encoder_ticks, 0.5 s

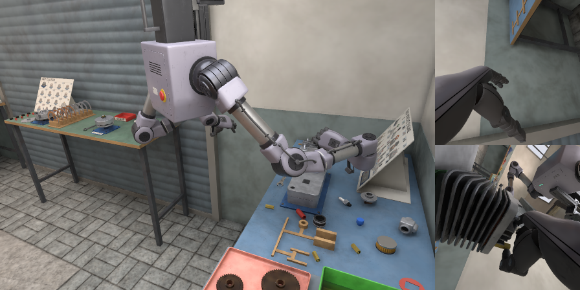R joints 24 30 70 125 -96 -160, 538 -235 209, 62 78 -4, -75 61 25, 10, tips 15 29 108, 22 64 110, 5 43 73, -11 40 65, -27 37 59. L joints -30 12 139 158 60 165, 344 282 110, 24 63 -74, -96 26 -8, 96, tips 15 12 123, 26 -105 124, 5 -106 125, -16 -106 122, -40 -102 103. Torso joints 482. Base. Camera -396 -986 707, 44 80 -42, 86 -50 -6
2317,2385,2842,3465,950,223,10,15,29,108,22,64,110,5,43,73,-11,40,65,-27,37,59,1709,2187,3631,3850,2736,3925,96,15,12,123,26,-105,124,5,-106,125,-16,-106,122,-40,-102,103,482,0,0,2048

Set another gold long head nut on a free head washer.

2308,2415,2923,3500,990,285,14,15,26,108,22,66,110,5,43,73,-11,40,66,-27,38,59,1709,2188,3631,3850,2736,3925,96,15,12,123,26,-105,124,5,-106,125,-16,-106,122,-40,-102,103,482,0,0,2048
